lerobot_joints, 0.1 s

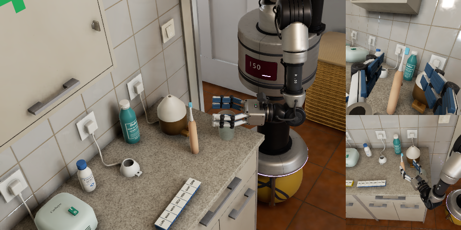R joints -34 73 90 -90 95 164, 565 47 193, 54 -84 8, -84 -54 0, 83. Torso joints 164. Camera 1495 678 1117, -58 -52 -63, -59 80 -11
{"j1.pos": -33.5, "j2.pos": 73.3, "j3.pos": 90.4, "j4.pos": -90.3, "j5.pos": 94.9, "j6.pos": 163.9, "grip.pos": 69, "t1.pos": 164.3}

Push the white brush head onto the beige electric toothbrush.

{"j1.pos": -36.4, "j2.pos": 71.8, "j3.pos": 91.2, "j4.pos": -87.5, "j5.pos": 95.8, "j6.pos": 163.2, "grip.pos": 71, "t1.pos": 164.3}
